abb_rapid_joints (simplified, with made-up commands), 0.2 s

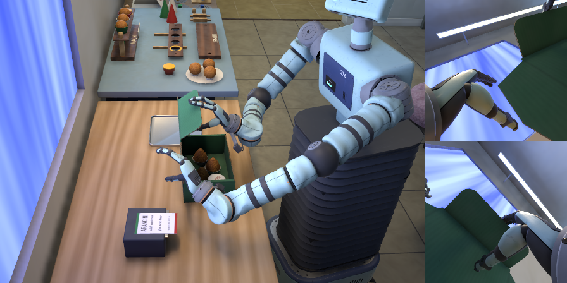R joints 53 6 -48 83 -57 -85 110, 611 12 244, 97 -21 -11, 10 -3 99, 81, tips 13 -10 103, 18 92 103, 3 89 105. L joints 81 41 -101 39 56 77 12, 739 180 212, 69 -70 -18, -13 13 -98, 81, tips 13 10 103, 18 -88 105, 3 -89 105. Torso joints 206. Base. Camera 922 1094 989, -26 -76 -60, -95 30 4
T_ROB_R: MoveAbsJ [52.7,5.8,-48.2,83.1,-57.3,-85.5,110.4], v10, fine, tool0;
T_ROB_R: g_MoveTo 80.6;
T_ROB_R: Set_thumb [13.1,-10.1,103.0];
T_ROB_R: Set_index [18.1,92.0,103.1];
T_ROB_R: Set_middle [3.2,89.4,105.3];
T_ROB_L: MoveAbsJ [80.7,41.0,-101.2,38.8,56.2,77.0,11.5], v10, fine, tool0;
T_ROB_L: g_MoveTo 80.6;
T_ROB_L: Set_thumb [12.6,10.2,103.3];
T_ROB_L: Set_index [18.0,-87.6,104.8];
T_ROB_L: Set_middle [3.1,-89.4,105.4];
Set_torso [205.9];
Set_base [0.0,0.0,0.0];

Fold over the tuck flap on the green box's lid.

T_ROB_R: MoveAbsJ [50.7,5.7,-50.8,82.2,-57.8,-88.1,113.5], v150, fine, tool0;
T_ROB_R: Set_thumb [12.8,-10.1,103.5];
T_ROB_R: Set_index [18.1,78.0,107.1];
T_ROB_R: Set_middle [3.2,89.1,105.3];
T_ROB_L: MoveAbsJ [80.9,41.7,-101.1,40.1,56.4,76.7,11.1], v30, fine, tool0;
T_ROB_L: Set_thumb [12.6,10.4,103.7];
T_ROB_L: Set_index [18.1,-89.1,104.6];
T_ROB_L: Set_middle [3.1,-89.6,105.4];
Set_base [0.2,0.0,0.0];
